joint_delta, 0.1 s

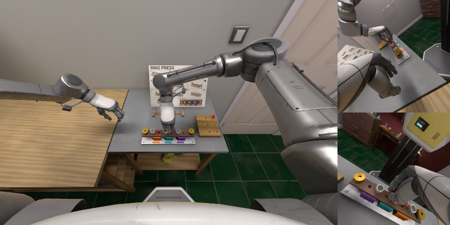R joints 91 30 -91 101 131 -79 -101, 451 -11 101, -4 -5 -100, -100 1 4, 2, tips 17 41 134, 26 59 136, 7 58 135, -11 47 60. L joints 91 83 -123 106 -30 39 83, 497 294 122, 0 0 -100, -1 100 0, 35, tips 14 -25 134, 26 -77 135, 7 -76 135, -11 -43 71. Torso joints 713. Base. Head 0 50. Camera 133 2 607, 64 0 -77, 0 -100 0

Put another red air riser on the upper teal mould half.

R495497498497494502498498t500510497i497490496m500500500r500500500 L500500500500500500500499t500500500i500500500m500500500r500500500 B500500500
